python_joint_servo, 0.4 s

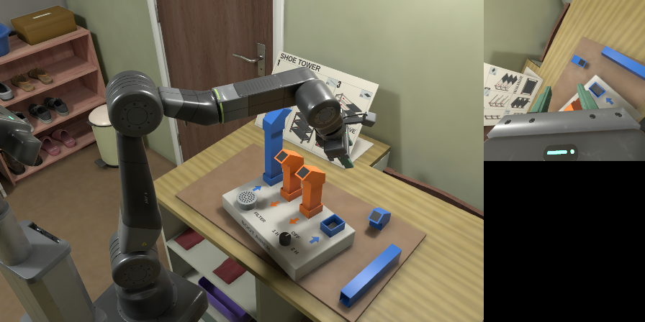R joints 40 18 70 12 61 26, 474 -381 298, 50 -20 -84, -82 -40 -40, 51. Torso joints 393. Base. Camera -361 -626 956, 65 44 -62, 53 -85 -5
arm.servo_j([0.699, 0.311, 1.226, 0.201, 1.067, 0.455])
arm.gripper.move(0.051)
torso.move(0.393)
base.move(0.000, 0.000, 0.000)

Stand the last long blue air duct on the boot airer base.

arm.servo_j([0.884, 0.326, 1.323, 0.391, 0.939, 0.912])
arm.gripper.move(0.046)
